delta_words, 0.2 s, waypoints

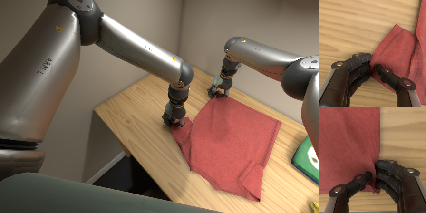R 325 583 532, 4 100 5, -76 -1 65, 6, tips 0 -10 141, 23 16 144, 0 14 145, -23 13 145. L 67 581 352, 0 100 1, 76 1 -65, 10, tips 0 13 144, 23 -11 147, 0 -14 146, -23 -11 147. Base. Head 10 52. Camera 600, 0 79 61, 100 0 0

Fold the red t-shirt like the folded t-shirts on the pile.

R right 4 down 4 near 2 tipaway 0 close 4t500502500i500496500m500498500r500498500 L right 1 down 4 near 1 tipaway 0 close 8t500496501i500505500m500505500r500505500 B500500500
